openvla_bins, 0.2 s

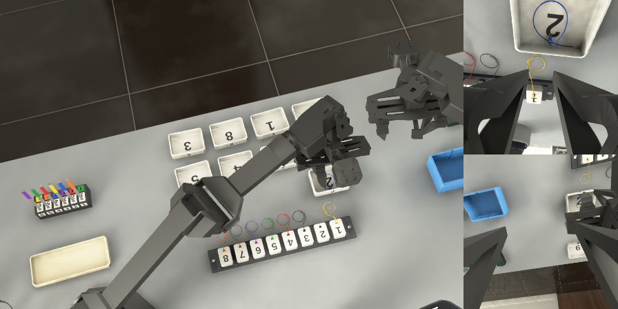R 314 -42 1091, 8 43 90, -99 12 3, 66. L 211 62 1261, 11 72 69, 97 -22 8, 23. Camera 1228, -8 -45 -89

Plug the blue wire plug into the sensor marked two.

128 128 128 128 128 128 255 129 130 130 126 132 137 90
